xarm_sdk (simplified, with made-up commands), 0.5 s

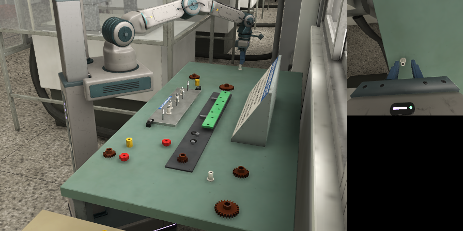R 768 66 53, -1 0 -100, -69 -72 1, 32. Base. Camera -360 -1514 632, 37 82 -43, 91 -41 0
arm.set_servo_cartesian([768.3, 65.8, 52.9, 179.7, 0.6, -43.8])
arm.set_gripper_position(246)
base.move(0.0, 0.0, 0.0)

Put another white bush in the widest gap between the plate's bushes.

arm.set_servo_cartesian([768.5, 65.8, 49.4, 179.8, 0.2, -43.8])
base.move(0.1, 0.0, 0.0)
